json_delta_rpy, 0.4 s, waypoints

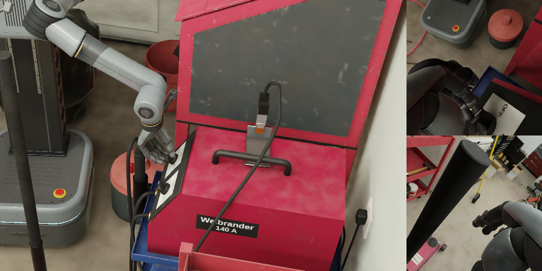R 585 60 1146, 0 0 -100, 100 0 0, 96, tips 17 -13 122, 29 106 124, 6 107 125, -18 107 121. L 483 526 822, 19 59 -78, 45 66 61, 13, tips 16 -33 123, 25 -61 124, 6 -63 125, -13 -56 121. Camera 1878 532 2215, -73 5 -68, 1 100 6

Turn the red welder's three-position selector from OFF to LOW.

{"right": {"position": {"x": 0.1, "y": -0.3, "z": -0.3}}, "left": {"position": {"x": 0.6, "y": -1.3, "z": 0.6}, "rotation": {"roll": 1.5, "pitch": 15.1, "yaw": -8.5}, "grip": 0.00, "thumb": {"thumb_x": 5.6, "thumb_y": -31.0, "thumb_z": -14.1}, "index": {"index_x": -1.9, "index_y": 19.4, "index_z": -8.0}, "middle": {"middle_x": 0.0, "middle_y": 12.5, "middle_z": -5.1}, "ring": {"ring_x": -0.1, "ring_y": 0.1, "ring_z": 0.0}}}
